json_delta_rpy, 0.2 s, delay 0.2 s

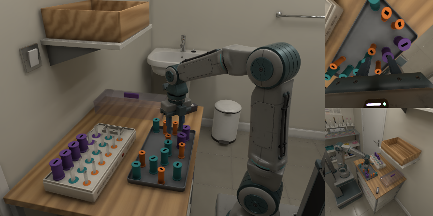R 358 -231 922, 1 1 -100, -72 -69 -1, 46. Base. Camera 234 599 1450, 18 -87 -46, -98 -21 1

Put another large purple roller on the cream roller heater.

{"arm": {"position": {"x": -3.7, "y": -2.1, "z": -2.4}, "rotation": {"roll": 0.0, "pitch": 0.0, "yaw": 0.1}}}
